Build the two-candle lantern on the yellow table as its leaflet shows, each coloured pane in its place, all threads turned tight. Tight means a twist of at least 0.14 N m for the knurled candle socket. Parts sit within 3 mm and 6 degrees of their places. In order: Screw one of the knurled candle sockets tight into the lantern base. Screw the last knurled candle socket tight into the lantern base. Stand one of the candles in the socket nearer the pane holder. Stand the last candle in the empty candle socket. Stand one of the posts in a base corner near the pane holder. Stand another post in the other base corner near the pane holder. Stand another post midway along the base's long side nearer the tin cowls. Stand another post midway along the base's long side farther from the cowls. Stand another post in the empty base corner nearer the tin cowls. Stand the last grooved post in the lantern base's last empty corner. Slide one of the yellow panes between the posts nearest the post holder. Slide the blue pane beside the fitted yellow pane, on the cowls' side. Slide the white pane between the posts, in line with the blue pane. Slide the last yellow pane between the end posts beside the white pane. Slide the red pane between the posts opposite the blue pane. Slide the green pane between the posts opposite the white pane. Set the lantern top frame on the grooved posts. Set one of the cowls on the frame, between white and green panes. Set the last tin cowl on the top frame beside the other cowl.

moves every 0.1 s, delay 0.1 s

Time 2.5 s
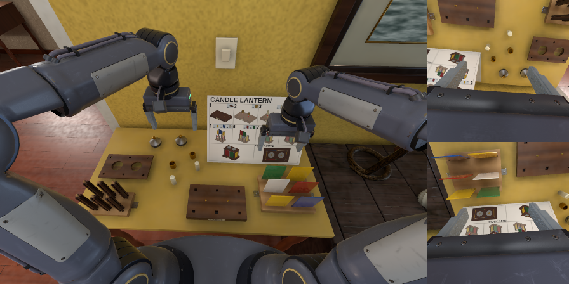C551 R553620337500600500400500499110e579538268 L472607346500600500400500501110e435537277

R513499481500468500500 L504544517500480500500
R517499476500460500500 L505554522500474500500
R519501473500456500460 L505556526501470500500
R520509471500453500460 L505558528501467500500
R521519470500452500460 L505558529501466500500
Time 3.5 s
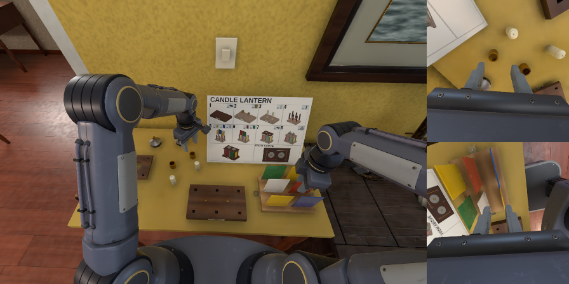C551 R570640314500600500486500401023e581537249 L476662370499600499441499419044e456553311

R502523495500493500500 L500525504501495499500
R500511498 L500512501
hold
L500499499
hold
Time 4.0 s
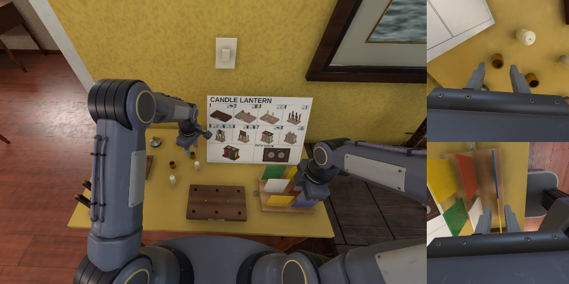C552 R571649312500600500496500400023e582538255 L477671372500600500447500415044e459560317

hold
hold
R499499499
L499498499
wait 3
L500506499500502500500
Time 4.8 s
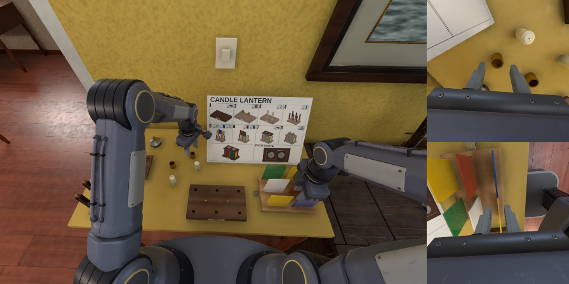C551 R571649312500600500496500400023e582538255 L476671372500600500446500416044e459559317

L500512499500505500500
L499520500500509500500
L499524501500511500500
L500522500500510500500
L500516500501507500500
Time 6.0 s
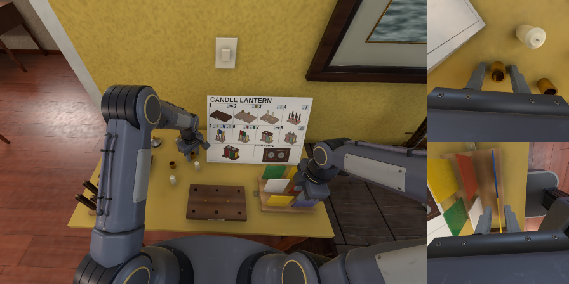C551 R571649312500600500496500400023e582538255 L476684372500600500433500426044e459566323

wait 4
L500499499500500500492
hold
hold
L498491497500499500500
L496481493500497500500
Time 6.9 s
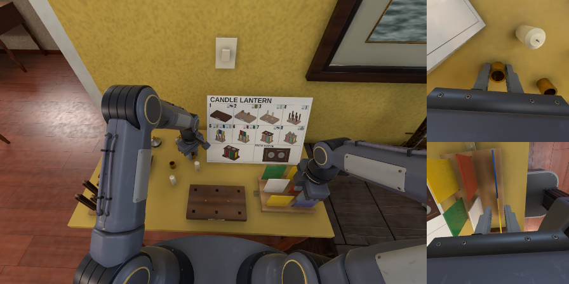C552 R571649312500600500496500400023e582538255 L476684372500600500432500426027e459566323

L493468481500491500500
L491460468500484500500
L500458454500477500500
L512464445500471500500
L526477443499466500500
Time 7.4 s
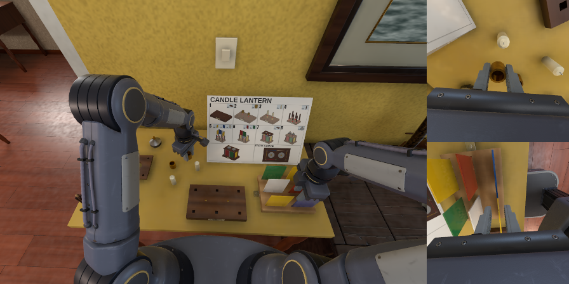C552 R571649312500600500496500400023e582538255 L475668360500600501450501414027e458552309

L535489446499464500500
L542497450499462500500
L546499453500462500500
L548499456500464500500
L548499459500467500500
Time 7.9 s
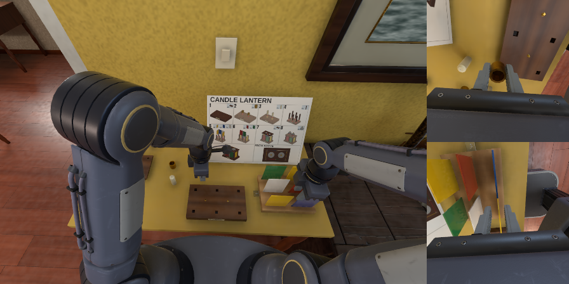C551 R571649312500600500496500400023e582538255 L493662334500600500512500401027e472542289

L542499466500472500500
R499499499 L536501472500477500500e525503478
L524506482500485499500e518505490
L513513490500492499500e518508496
L505516496e518510500
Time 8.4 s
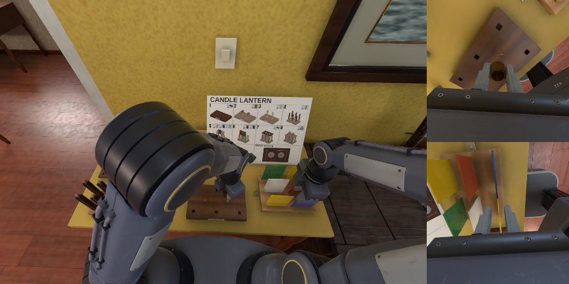C551 R571649312500600500496500400023e582538255 L514663318499600500555500416027e488543276

L501515498500499500500e514509503
L499509499e507505504
Le501502502
hold
hold
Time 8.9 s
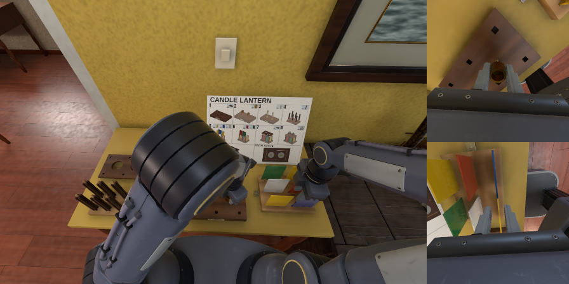C551 R571649312500600500496500400023e582538255 L515669317500600500557500418027e493547277

L499505500
L499511500
L499513500
L499512499
L499510499
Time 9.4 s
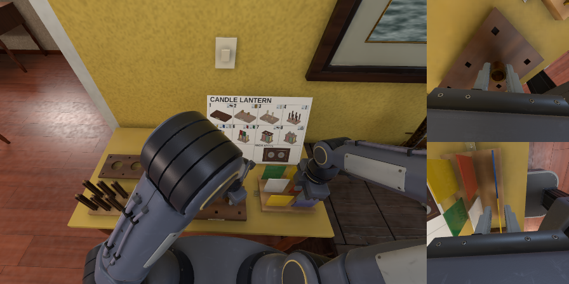C551 R571649312500600500496500400023e582538255 L515673317500600500557500418027e495548279

L498508499
L499505499
hold
hold
L499502499500525500500
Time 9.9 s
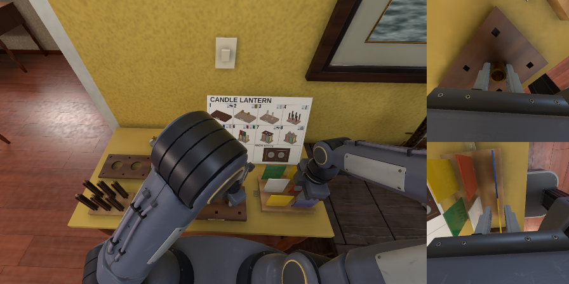C551 R571649312500600500496500400023e582538255 L515676317500600500557500418027e497550282

L499502499500550500500
L499502499500561500500
L499502499500563500500
L499502499500564500500
L499502500500564500500
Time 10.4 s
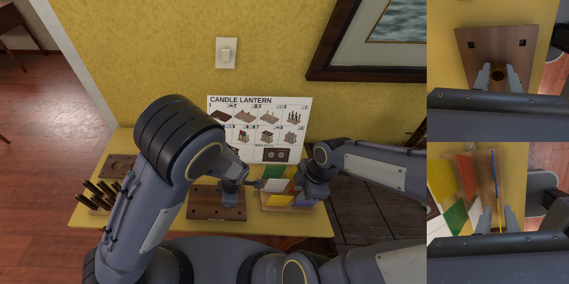C551 R571649312500600500496500400023e582538255 L515676317500600500473500404027e490549288

L499502500500564500500
L499502500500563500500e480504524
L499502500500563500500
L499502500500563500500
L499502500500564500500
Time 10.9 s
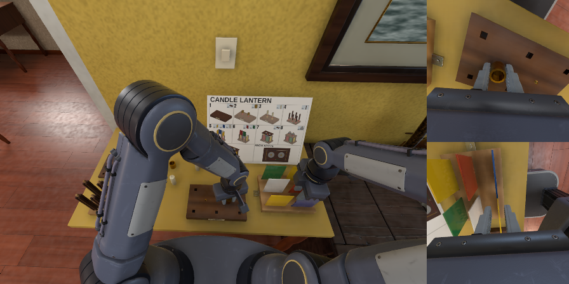C551 R571649312500600500496500400023e582538255 L515676317500600500401500483027e480550298

L500502500500564500500
L500502500500563500500
L500502500500562500500
L500502500500563500500
L501502500500562500500
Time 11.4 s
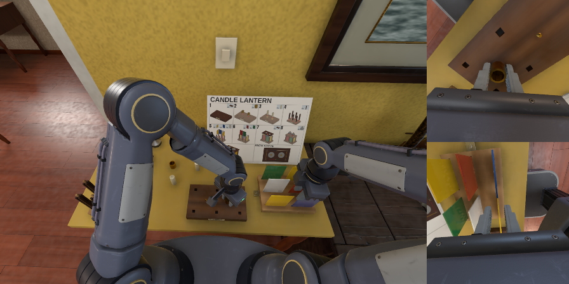C551 R571649312500600500496500400023e582538255 L515676317500600500442500581027e471553308

L501501500500564500500
L501501500500563500500
L501501499500563500500
L501501499500562500500
L501501499500562500500
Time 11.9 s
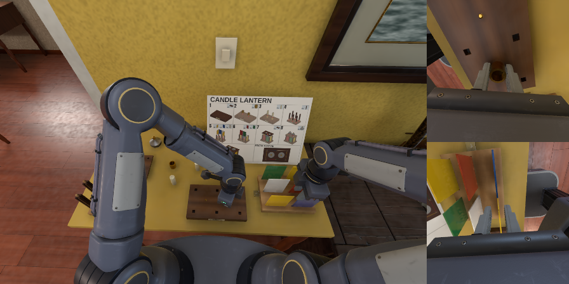C551 R571649312500600500496500400023e582538255 L515676317500600500539500592027e463559316

L500501499500563500500
L500501499500563500500e486519516
L500501499500564500500
L500501499500563500500
L500501498500564500500
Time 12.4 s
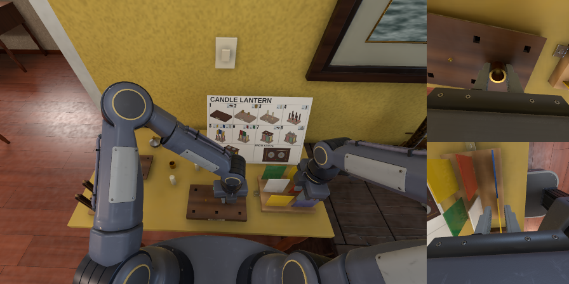C551 R571649312500600500496500400023e582538255 L515676317500600500600500495027e455567324

L499501498500564500500
L499501499500559500510
L499501499500537500508
L499501499500515500500
hold
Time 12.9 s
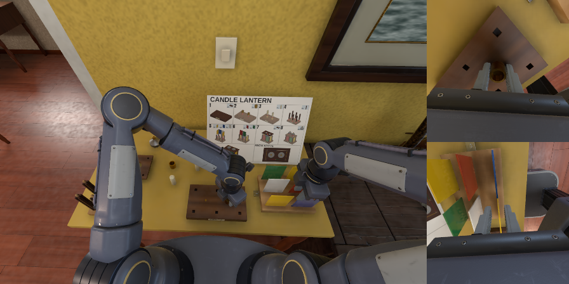C551 R571649312500600500496500400023e582538255 L515676317500600500559500419034e451574328

L499500499500496500500
L499499499500475500500
L499499499500453500500e505491495
L499499499500441500500
L500499500500438500500
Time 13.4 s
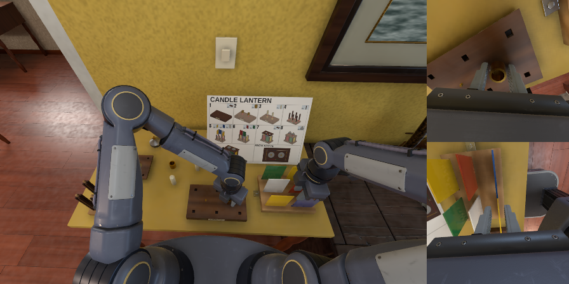C551 R571649312500600500496500400023e582538255 L515677317500600500587500451035e453572327

L500499500500436500500
L499499499500437500500
L499499499500437500500
L499499499500439500500e511488489
L500499499500438500500
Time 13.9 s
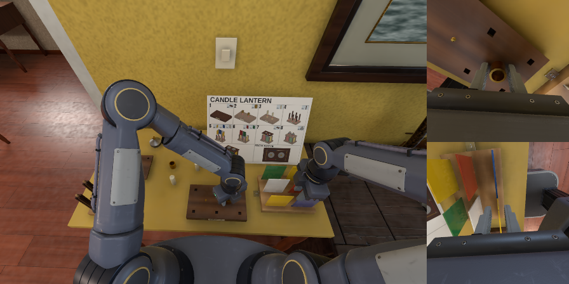C551 R571649312500600500496500400023e582538255 L515677317500600500581500558035e458564321

L499500499500438500500
L499499500500437500500
L499499499500439500500
L500499499500438500500
L500499499500437500500
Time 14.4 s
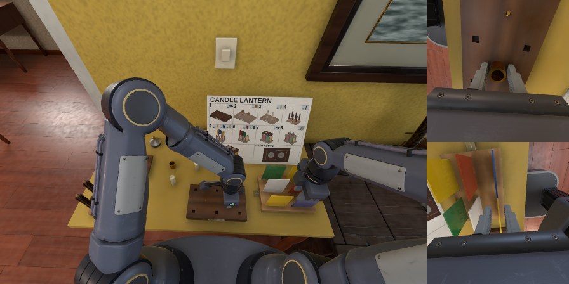C551 R571649312500600500496500400023e582538255 L515677317501600500484500599035e465557314

L499499500500437500500
L499499499500438500500
L499499499500439500500
L499499499500438500500
L499499499500437500500e515495485
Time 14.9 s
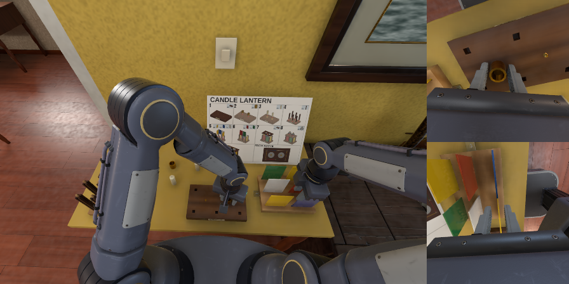C551 R571649312500600500496500400023e582538255 L515676317500600500404500528035e475552304

L500500499500438500500
L499500500500438500500
L499499500500438500500
L499499499500438500500
L499499499500439500500
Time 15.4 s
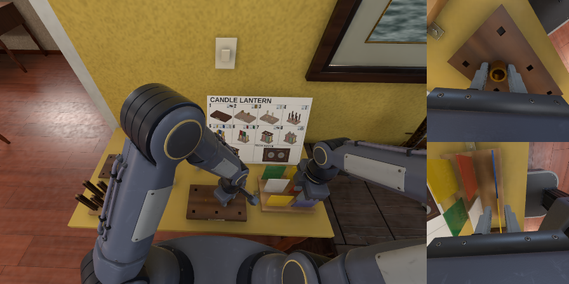C551 R571649312500600500496500400023e582538255 L515676317500600500434500425035e484549295

L499499499500439500500
L499499499501439500500
L499500499501438500500
L499500499500441500487
L500499499500462500500
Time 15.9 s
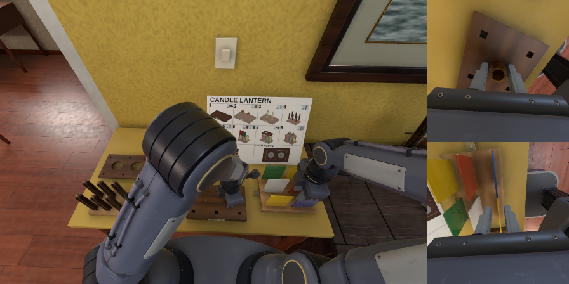C551 R571649312500600500496500400023e582538255 L515676317500600500538500408035e494549285

hold
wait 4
L498500499500500500492
hold
hold
L498500499500525500500e489498511
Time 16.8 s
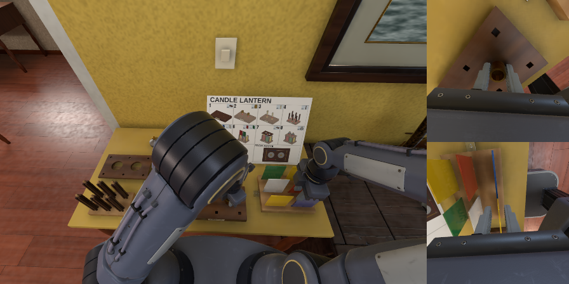C551 R571649312500600500496500400023e582538255 L515676317500600500557500418027e497550281

L498500499500550500500
L498500499500562500500
L498500499500562500500
L499500500500562500500
L499500500500564500500
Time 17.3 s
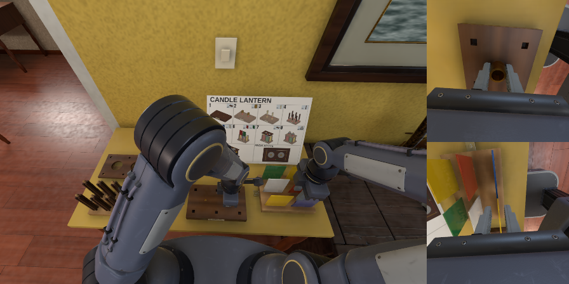C551 R571649312500600500496500400023e582538255 L515676317500600500484500401027e490549289

L499500500500564500500
L499500500500562500500
L499500500499562500500
L499500500499562500500e478506524
L499500500500562500500
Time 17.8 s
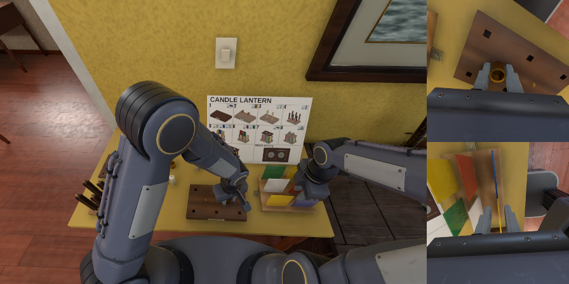C551 R571649312500600500496500400023e582538255 L515676317500600500404500474027e480550298

L500500500500561500500
L500500500500562500500
L500500500500563499500
L500500500500562499500
L501500500500562500500
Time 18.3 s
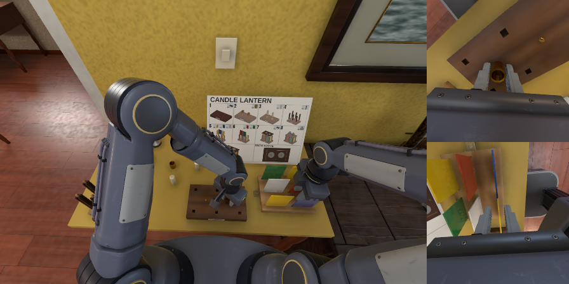C551 R571649312500600500496500400023e582538255 L515676317500600500434500575027e470554308

L501500499500562500500
L501500499500562499500
L500500499500562499500
L500500499500561500500
L500500498500562500500e484517517
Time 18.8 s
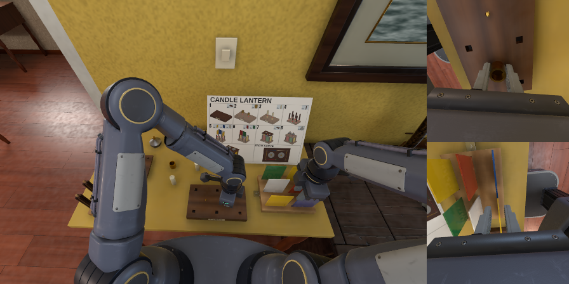C551 R571649312500600500496500400023e582538255 L515676317500600500539500592027e462560317

L500500498499562500500
L500500498499563500500
L500500499500562500500
L499500499500562500500
L499500499500562500500
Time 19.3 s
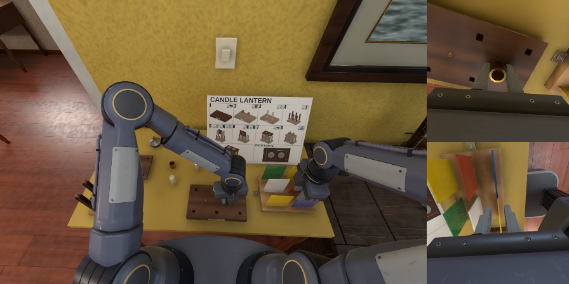C551 R571649312500600500496500400023e582538255 L515676317500600500600500505027e455568324

L499500499500562500500
L499500499500559500510
L499500499500538500508
L499500499500515500500
hold
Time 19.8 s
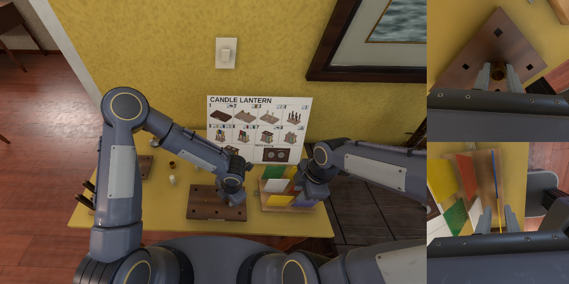C551 R571649312500600500496500400023e582538255 L515676317500600500560500420027e451574328

L499500499500500500500
hold
L499499499500496500500
L500499499500475500500e502497498
L500499499500452500500
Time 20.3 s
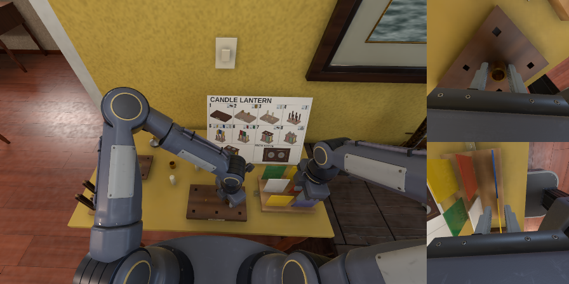C551 R571649312500600500496500400023e582538255 L515676317500600500559500419035e451574328

L500500499500440500500
L499499499500439500500
L499499499500438500500
L499499499500437500500e510487490
L499500499500438500500
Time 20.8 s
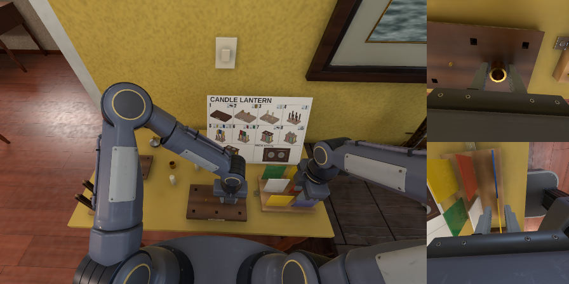C551 R571649312500600500496500400023e582538255 L515676317500600500600500506035e455567324

L499500500500438500500
L499499500500438500500
L500499499500438500500
L500499499500437500500
L499500499500437500500
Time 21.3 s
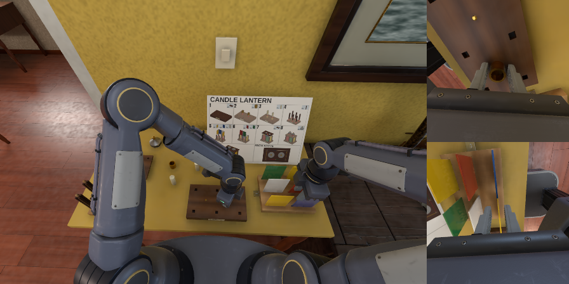C551 R571649312500600500496500400023e582538255 L515676317500600500539500592035e462560317

L499499499500437500500
L499499499500438500500
L499499499500439500500e514491486
L499500499500437500500
L499500499500439500500
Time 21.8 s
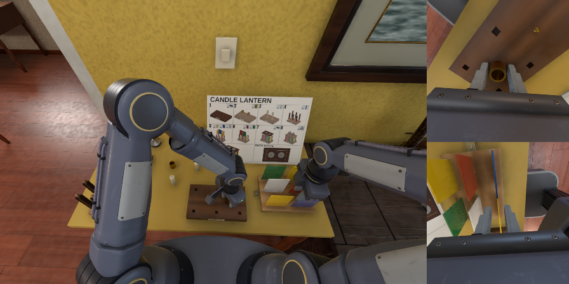C551 R571649312500600500496500400023e582538255 L515676317500600500433500574035e470554309

L500499499500438500500
L500499500500438500500
L499499500500438500500
L499500499500437500500
L499499499500438500500
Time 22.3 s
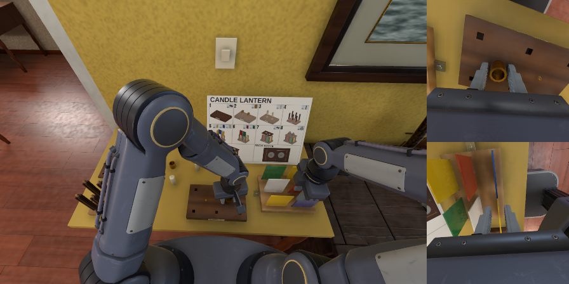C551 R571649312500600500496500400023e582538255 L515676317500600500404500472035e480550299

L499499499500438500500
L499500499500439500500
L499500499500438500500e517500483
L499499499501437500500
L499499499501438500500
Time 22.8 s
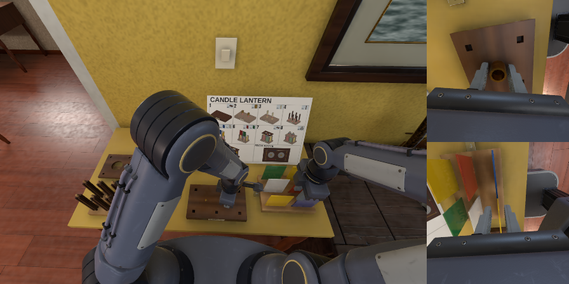C551 R571649312500600500496500400023e582538255 L515677317500600500483500401035e489549290

L499500499500443500487
L499500500500463500500
L499500500500487500500
L499499499500498500500
hold
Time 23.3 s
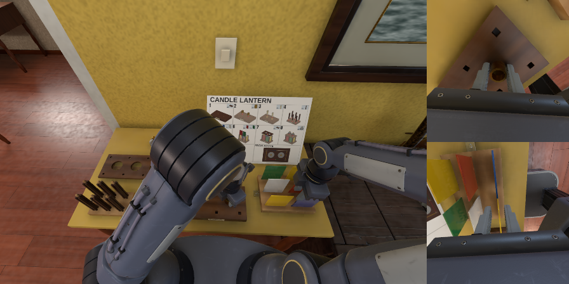C551 R571649312500600500496500400023e582538255 L515677317500600500557500418027e496550282

hold
L499499499500501500492
hold
hold
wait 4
L498499498500525500500
